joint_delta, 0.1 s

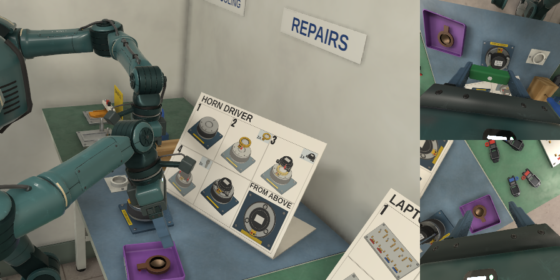R joints 58 71 -57 121 -115 87 54, 441 -335 148, 33 -9 -94, -15 -99 4, 80. L joints 99 -6 -96 76 100 -85 88, 422 -112 177, 0 0 -100, -13 99 0, 75. Torso joints 385. Base. Camera 293 -1089 707, 25 87 -42, 97 -24 9

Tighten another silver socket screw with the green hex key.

R500499500499501500499500 L481499515497477488231490 B500500500
